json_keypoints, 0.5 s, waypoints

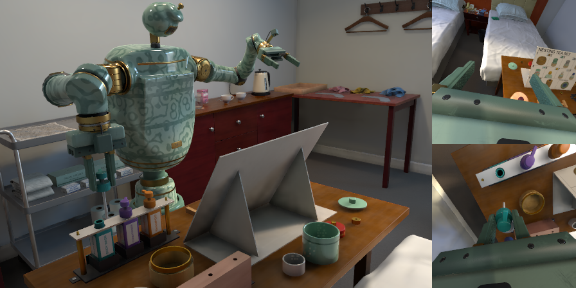R 511 -599 246, 1 0 -100, 23 97 0, 31. L 458 350 430, 88 -26 -40, -28 -96 0, 110. Base. Camera 1185 -1044 534, -60 75 -27, 79 61 -4
{"right": {"points": [509.3, -598.8, 365.6, 504.6, -623.5, 245.6, 516.5, -573.9, 245.7]}, "left": {"points": [352.1, 380.7, 478.5, 439.2, 287.7, 429.7, 475.8, 412.4, 430.2]}, "base": [0.0, 0.0, 0.000]}

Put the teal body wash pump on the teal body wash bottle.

{"right": {"points": [509.7, -599.1, 365.3, 505.4, -621.4, 245.2, 516.1, -576.6, 245.4]}, "left": {"points": [352.2, 380.5, 478.5, 439.3, 287.4, 429.6, 475.9, 412.2, 430.2]}, "base": [3.2, 73.2, -0.102]}
